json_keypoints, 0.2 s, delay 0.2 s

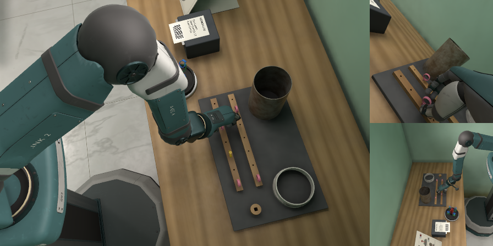R 525 131 47, 11 3 -99, 97 24 11, 22, tips 15 28 125, 24 65 126, 7 65 125. Base. Camera 418 -187 945, 1 36 -93, 97 -22 -8
{"arm": {"points": [512.1, 127.3, 166.3, 504.8, 125.7, 44.7, 545.4, 135.7, 49.4], "thumb": [15.3, 28.3, 124.6], "index": [23.5, 65.5, 125.7], "middle": [6.6, 65.3, 125.2]}, "base": [0.0, 0.0, 0.000]}

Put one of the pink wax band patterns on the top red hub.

{"arm": {"points": [511.5, 127.4, 164.1, 509.6, 127.1, 43.2, 539.4, 134.4, 46.6], "thumb": [15.3, 34.3, 124.6], "index": [23.5, 59.5, 125.7], "middle": [6.6, 60.3, 125.2]}, "base": [-0.1, 0.0, 0.001]}
